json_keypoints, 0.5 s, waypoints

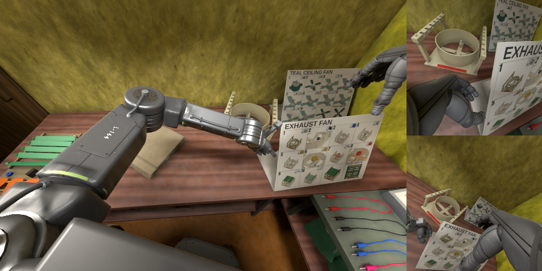R 458 -241 1251, 0 0 -100, 100 0 0, 81, tips 13 -10 103, 18 89 104, 3 90 105, -11 90 102, -24 88 86. L 498 -162 959, -13 -77 -62, -84 -25 48, 30, tips 12 -18 104, 18 -61 106, 3 -61 105, -10 -61 102, -23 -63 92. Base. Head 14 49. Camera 130 17 1417, 64 16 -75, 24 -97 0
{"right": {"points": [458.4, -240.8, 1370.6, 407.7, -240.6, 1250.8, 508.3, -240.6, 1250.5], "thumb": [12.5, -10.3, 103.3], "index": [17.7, 89.0, 104.3], "middle": [3.3, 89.6, 105.3], "ring": [-10.5, 89.9, 102.2], "little": [-23.7, 87.8, 85.8]}, "left": {"points": [513.7, -69.3, 1034.2, 476.7, -167.9, 971.4, 519.1, -155.5, 947.2], "thumb": [12.4, -17.7, 103.9], "index": [17.9, -60.5, 105.6], "middle": [3.3, -60.8, 105.2], "ring": [-10.1, -60.9, 101.9], "little": [-23.4, -62.8, 92.1]}, "base": [0.0, 0.0, 0.000], "head": [0.247, 0.850]}

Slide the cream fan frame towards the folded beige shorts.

{"right": {"points": [458.4, -241.3, 1370.7, 407.8, -241.3, 1250.8, 508.4, -241.2, 1250.5]}, "left": {"points": [563.7, -33.4, 1062.2, 517.7, -96.7, 967.9, 565.0, -90.1, 953.6], "thumb": [12.4, -17.8, 103.9], "middle": [3.3, -61.0, 105.2], "ring": [-10.1, -61.0, 101.9], "little": [-23.4, -63.0, 92.1]}, "base": [-0.2, 0.3, 0.000], "head": [0.244, 0.849]}
